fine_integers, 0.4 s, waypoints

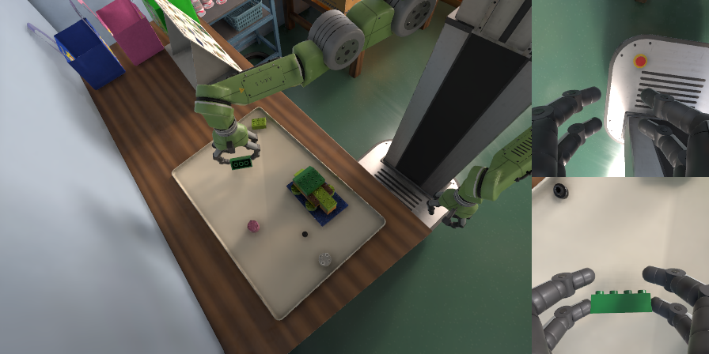R 527 -317 819, -1 -5 -100, -85 52 -2, 45, tips 19 -32 138, 18 29 140, -18 38 141, -18 -37 139. L 125 192 559, 0 0 -100, 11 -99 0, 40, tips 18 28 146, 18 -28 146, -18 -28 146, -18 28 146. Base. Camera 640 134 1516, -16 -43 -89, -76 62 -17
52722,-31743,81940,15182,-27156,635,4488,1851,-3151,13835,1842,2937,13974,-1842,3785,14084,-1842,-3722,13934,12466,19191,55935,31356,1733,-20,3962,1842,2795,14619,1842,-2767,14637,-1842,-2767,14637,-1842,2768,14636,0,0,0

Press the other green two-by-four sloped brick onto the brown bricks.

53153,-32231,82269,23385,-20639,207,4533,1851,-3178,13853,1842,2988,14022,-1842,2872,13908,-1842,-2907,13832,12477,19188,55934,31348,1732,-20,4013,1842,2817,14624,1842,-2824,14642,-1842,-2823,14642,-1842,2825,14640,13,-11,-3
